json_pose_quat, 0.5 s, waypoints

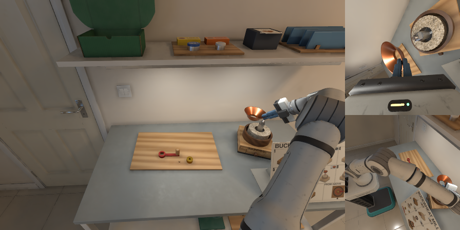R 644 -363 276, 46 51 -73, -49 -54 -69, 4. Base. Camera 10 147 784, 79 -3 -61, -3 -100 0
{"arm": {"position": [0.644, -0.363, 0.276], "rotation": [0.346, -0.866, 0.336, -0.131], "gripper": 0.004}, "base": [0.000, 0.000, 0.000]}

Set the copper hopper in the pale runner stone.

{"arm": {"position": [0.649, -0.433, 0.268], "rotation": [0.338, -0.845, 0.386, -0.153], "gripper": 0.000}}
